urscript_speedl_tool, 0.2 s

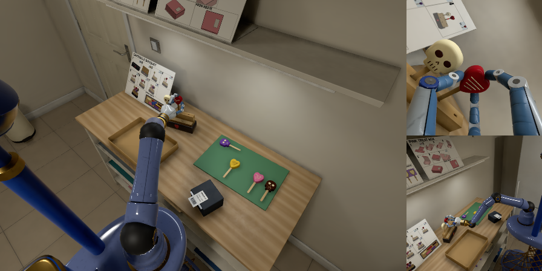R -155 824 1032, 38 -1 93, 81 -49 -33, 44, tips 0 -30 146, 27 16 146, -25 15 146. Base. Camera 1026, 0 74 68, 100 1 0

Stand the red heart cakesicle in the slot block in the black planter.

speedl(in_tool([-0.023, -0.011, -0.004, -0.01, 0.01, -0.04]), a=5)
rq_move(203)
set_thumb([0.000, 0.000, 0.000])
set_index([0.000, 0.000, 0.000])
set_middle([0.000, 0.000, 0.000])
set_base([0.000, 0.000, 0.00])
